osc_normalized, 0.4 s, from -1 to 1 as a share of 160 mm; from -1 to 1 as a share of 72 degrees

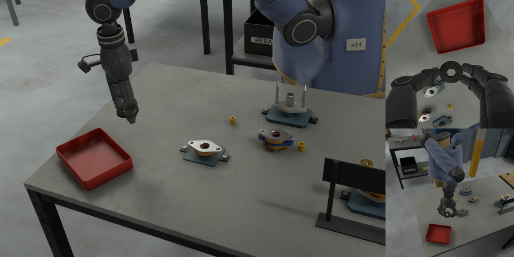R 513 -848 153, -1 2 -100, -99 -16 0, 46, tips 0 -33 177, 15 36 179, -15 35 179. Base. Camera 1474 -818 773, -80 10 -59, 19 98 -8

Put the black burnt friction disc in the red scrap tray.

[0.049, -0.539, -0.224, 0.004, 0.002, 0.152, 0.58, 0.000, 0.000, 0.000, 0.000, 0.000, 0.000, 0.000, 0.000, 0.000, 0.000, 0.000, 0.000]
